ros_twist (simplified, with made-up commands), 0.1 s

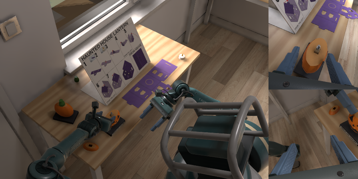R 403 -67 147, -1 82 -57, 100 1 -1, 70. L 554 56 113, 44 -65 -62, -84 -55 -2, 56. Base. Camera -96 352 1139, 53 -37 -76, -56 -83 1

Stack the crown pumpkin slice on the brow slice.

right_twist: {linear: {x: 0.000, y: 0.000, z: 0.000}, angular: {x: 0.00, y: 0.00, z: 0.00}}
right_gripper: {position: 0.070}
left_twist: {linear: {x: -0.013, y: 0.031, z: 0.002}, angular: {x: 0.08, y: 0.10, z: 0.58}}
left_gripper: {position: 0.056}
cmd_vel: {linear: {x: 0.000, y: 0.000}, angular: {z: 0.00}}
